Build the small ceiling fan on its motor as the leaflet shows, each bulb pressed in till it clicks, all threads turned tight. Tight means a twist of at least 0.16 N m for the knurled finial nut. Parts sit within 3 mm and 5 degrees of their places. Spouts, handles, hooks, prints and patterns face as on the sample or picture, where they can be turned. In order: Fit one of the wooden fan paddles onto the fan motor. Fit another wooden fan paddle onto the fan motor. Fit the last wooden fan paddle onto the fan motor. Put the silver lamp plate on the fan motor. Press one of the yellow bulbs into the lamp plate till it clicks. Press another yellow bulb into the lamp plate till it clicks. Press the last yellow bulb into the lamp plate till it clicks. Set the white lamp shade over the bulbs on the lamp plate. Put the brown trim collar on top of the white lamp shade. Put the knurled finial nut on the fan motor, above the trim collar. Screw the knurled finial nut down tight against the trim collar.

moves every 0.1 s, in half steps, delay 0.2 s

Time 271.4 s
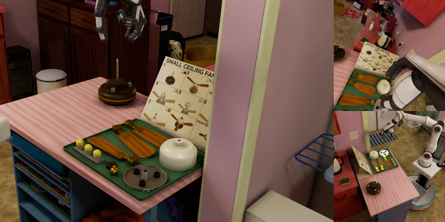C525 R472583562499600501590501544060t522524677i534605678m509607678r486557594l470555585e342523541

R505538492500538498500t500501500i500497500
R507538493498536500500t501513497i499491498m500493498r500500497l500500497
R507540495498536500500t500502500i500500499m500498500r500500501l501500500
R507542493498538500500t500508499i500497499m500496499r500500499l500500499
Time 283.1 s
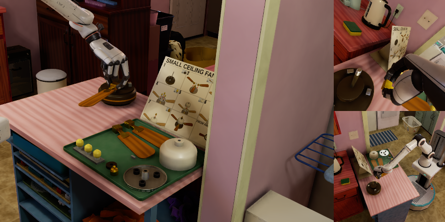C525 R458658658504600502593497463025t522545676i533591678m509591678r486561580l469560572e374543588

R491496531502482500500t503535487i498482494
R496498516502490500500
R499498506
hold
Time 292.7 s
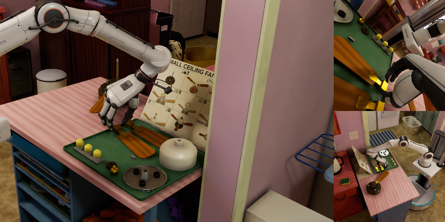C525 R468681602482595525419500441042t522535677i533598678m509598678r486557594l470555585e417573573

hold
hold
Rt500503500i500497500m500496499
Rt500509500i500492500m500490499
Rt500512500i500488500m500488500
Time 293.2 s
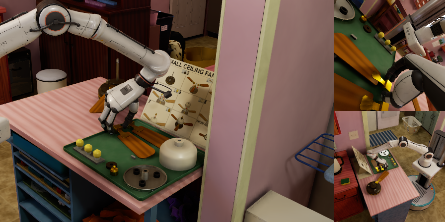C525 R468683602482595524419500441042t522535677i533598678m509598678r486557594l470555585e418574573

Rt500504499i500497499m500498499
Rt501516496i499494498m500494497r500500497l500501497
Rt503530489i498488495m499487493r500500496l501500496
Rr500500496l501501496
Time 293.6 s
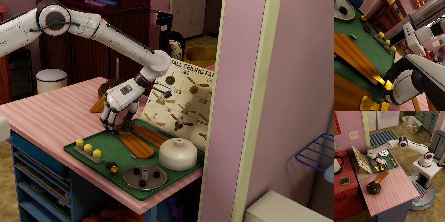C525 R468683602482595524419500441028t522541677i533591678m509590679r486557594l470555585e418574573

Rt502528490i499486496m499486494r500500496l501501496
Rt502525491i499487496r500500496l501501496
Rr500501496
Rt502529490i498485496m499485494r500501496l500501497
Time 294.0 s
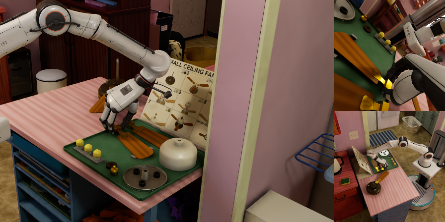C525 R468683602482595525419500441025t522545676i533591677m509591677r486557588l470557579e418574573

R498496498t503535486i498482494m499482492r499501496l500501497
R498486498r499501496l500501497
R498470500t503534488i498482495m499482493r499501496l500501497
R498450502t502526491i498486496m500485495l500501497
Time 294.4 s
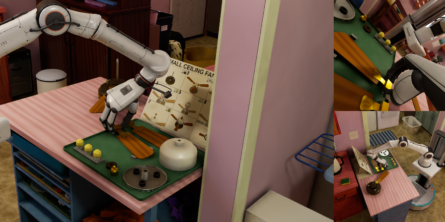C525 R468683602482595525419500441025t522545676i534591677m509591677r486558583l470558575e417573573

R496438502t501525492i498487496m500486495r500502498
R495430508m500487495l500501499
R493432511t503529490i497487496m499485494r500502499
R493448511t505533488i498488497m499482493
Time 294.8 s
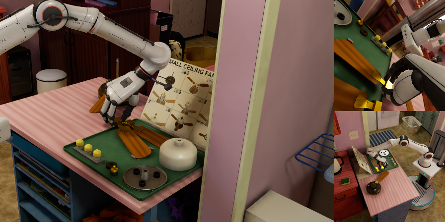C525 R468672602483595525419501441024t520545676i534589677m509590677r486559580l469559572e414567572

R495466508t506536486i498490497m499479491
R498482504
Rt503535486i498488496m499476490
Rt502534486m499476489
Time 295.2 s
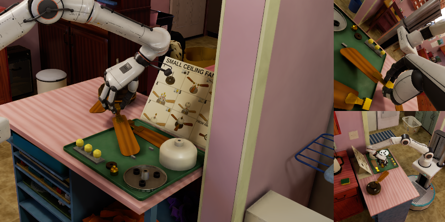C525 R467662605483595525419501441019t523548675i533585676m509592678r486561579l469560572e413565572

hold
R498494498t501532488i498489497m499477490
R496478498t501531488i498490497
R496458500500498500500t500530489i498491497m499478491
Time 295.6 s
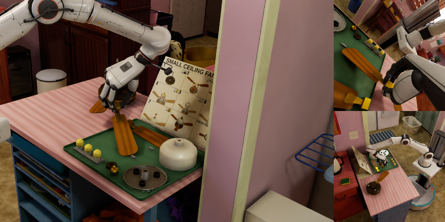C525 R467662605482595525419500441019t524548675i533585676m509591678r486561579l469560572e413565573

R493432505500492500500t500528490i498492497m499479491
R489414513498484500500t500526490i498493497
R480420522496474500500t499525491i499493498m500480492
R475442530494466499500i499494498m500481492
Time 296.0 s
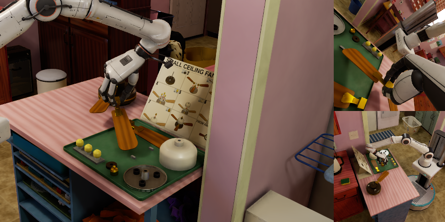C525 R467651606482595524422501438019t523547676i533584677m508591678r486561579l469560572e409561573

R473464533494464499500t499526491i499493498m500480491
R473478533496464500500
R473484531496462500500
R473482531496462498500
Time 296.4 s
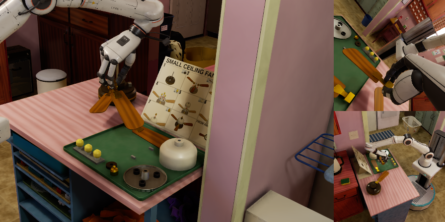C525 R462639612477596516439499420019t523547676i533584677m508591678r486561579l469560572e404559579

R473482529496462498500
R473482529496464498500t498525491i499494498
R473484531496464498500
R473484529496464498500
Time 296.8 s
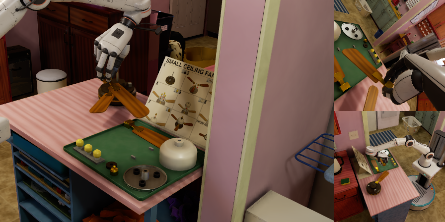C525 R456636618475597507465497406019t523547676i533584677m508591678r486561579l469560572e398556585

R473482529496462496500
R473482531496464496500
R475482532498464496500
R477484530498464496500
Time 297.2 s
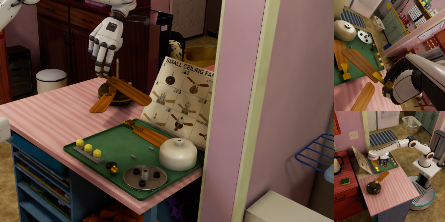C525 R452633624476597498489495401019t523547676i533584677m508591678r486561579l469560572e392553588

R477484530498464496500
R479486528498464496500
R481486528498464496500
R483486530498464496500
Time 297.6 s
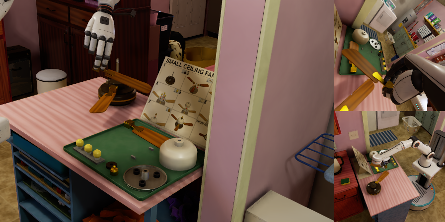C525 R446629632481598489521493402019t523547676i533584677m508591678r486561579l469560572e382549590

R485486531500462496500
R487488529500462496500
R489490527501464494500
R489490529503464494500
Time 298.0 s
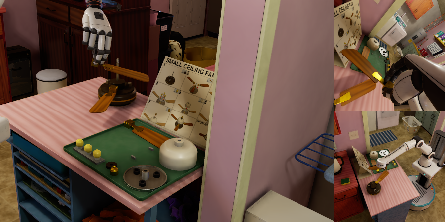C525 R443627639487598483548491412019t523547676i533584677m508591678r486561579l469560572e375545590

R491490529502464496500
R493492529502464496500t497525491i499495499m500479490
R497492530502464496500
R499492528502464496500
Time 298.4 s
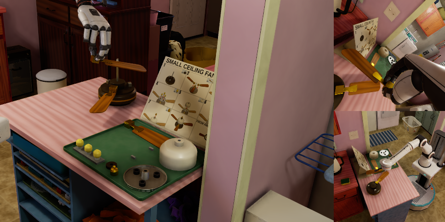C525 R442625646495598481570490429019t523547676i533584677m508591678r486561579l469560572e369541588

R499492528502464496500
R499494528504462496500t498524492i499497499m499481492
R499494528504462496500
R499494526504462496500
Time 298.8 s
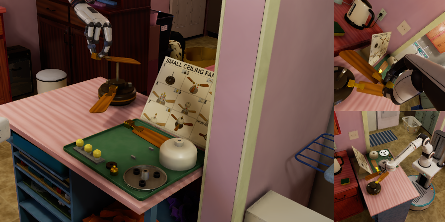C525 R442624653502598481587489452019t521547676i533583677m509591678r486561579l469560572e365538585

R499494526504462496500t499523492i499499499m499481491
R501492526504464496500
R501492526504464496500t499522492
R501494526506464497500t500524491i500497499m499479490
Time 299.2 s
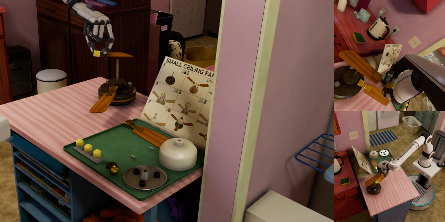C525 R443623659509598484597487479020t521546676i533584677m509591678r486561579l469560572e362534580

R501494526506462497500t500527490i500496499m498478490
R504494524504464498500t500529489i499495498m498477489
R504492524506464499500t501531489i499495499m498476489
R503494526506462499500
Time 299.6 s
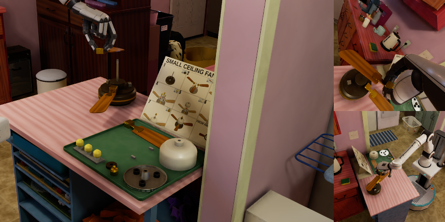C525 R443623666515598490599486507019t521547676i533584676m509591678r486561579l469560572e360532575

R502492524506464499500t501531488i499494498
R503492526506464499500
R506494525506464499500t500528489i499495498m500477489
R506492525506462501500
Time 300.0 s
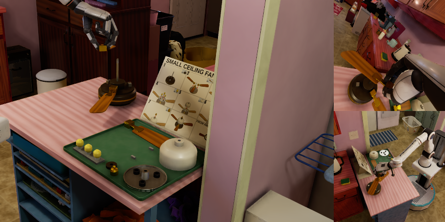C525 R443622673517598496594485531019t521547676i533584677m508591678r486561579l469560572e359530572

R504492524506462501500t500527490i499496499
R504494524506464501500
R504500524506464501500
R506504525506464501500
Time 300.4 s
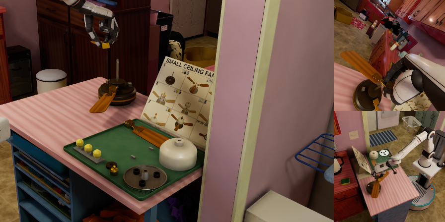C525 R444621680517598504579483559019t521547676i533584677m508591678r486561579l469560572e360529569

R506514521506470503500
R506522517506476503500
R505526513506478501500
R503532510504480500500
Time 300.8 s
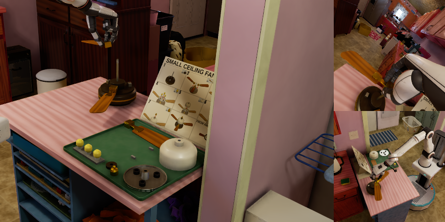C525 R444623686515598510564482575019t521547676i533584677m508591678r486561579l469560572e363530570

R503544508504486502500
R503552508504488502500
R501554506504488502500
R502552504502492500500
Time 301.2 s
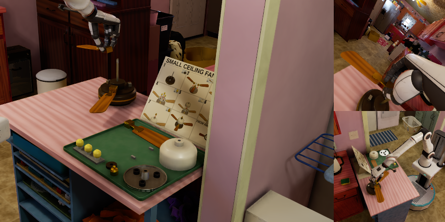C525 R445632690513598514551481584019t521547676i533584677m508591678r486561579l469560572e369533574

R502552500502496500500
R500550500
R500548500502498500500
R500542502
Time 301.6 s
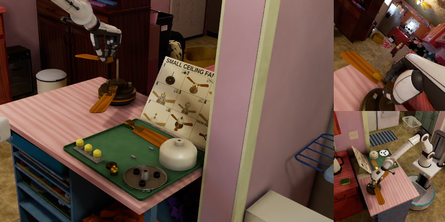C525 R446644691512598516547481586019t521547676i533584677m508591678r486561579l469560572e373537578

R500536500
R498518498
R498504498t500526491i500497499
hold
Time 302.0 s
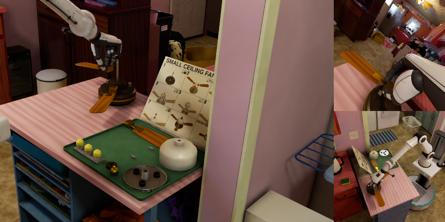C525 R446654691511598516546481587019t521547676i533584677m508591678r486561579l469560572e375539581

hold
R494480495
R487468487500500502500
R469482467499498506500
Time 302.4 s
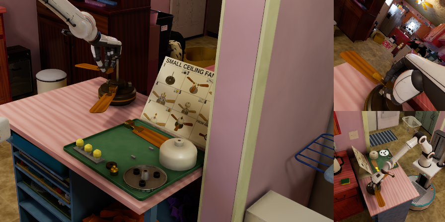C525 R446654691512598516546480587019t521547676i533583677m509591678r486561579l469560572e375539581

R451512447499498510500
R445530444501498510500i499498500
R449540447501496508500
R449548447499496508500
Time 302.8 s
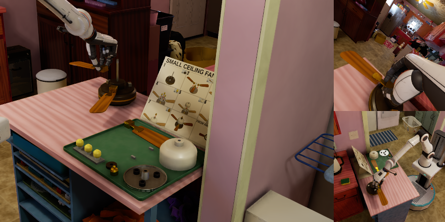C525 R437652683507598516546482587019t521547676i533583677m509591678r486561579l469560572e370534574

R444554442499498510500t500525491
R444558440499498512500i500499499m499478489
R451562447499498510500
R462560460497498508500t500524492
